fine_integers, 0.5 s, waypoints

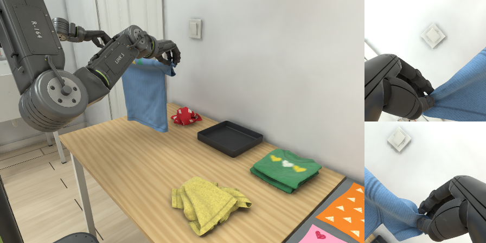R 480 -193 1127, 55 14 -82, 80 21 57, 0, tips 12 38 102, 18 49 105, 3 50 105, -10 43 102, -24 45 92. L 459 216 1127, 57 -10 -82, -81 13 -57, 0, tips 12 -38 102, 19 -47 105, 3 -46 104, -10 -42 102, -24 -44 92. Base. Camera -44 -885 1311, 58 70 -42, 77 -64 -1
47952,-19291,112669,16463,21289,6633,0,1157,3801,10217,1833,4914,10539,340,4966,10517,-1016,4350,10199,-2365,4531,9216,45913,21636,112694,-17295,20397,-6453,0,1198,-3791,10241,1859,-4750,10534,350,-4586,10446,-1020,-4184,10197,-2362,-4351,9199,0,0,0

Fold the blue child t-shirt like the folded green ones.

47964,-19297,112673,16466,21286,6635,0,1467,5383,9427,1710,3741,10098,375,4362,10221,-1017,4342,10200,-2359,4526,9217,45903,21681,112694,-17294,20393,-6446,0,1484,-5382,9466,1698,-3607,10022,353,-4188,10286,-1021,-4262,10197,-2351,-4433,9199,6,9,1
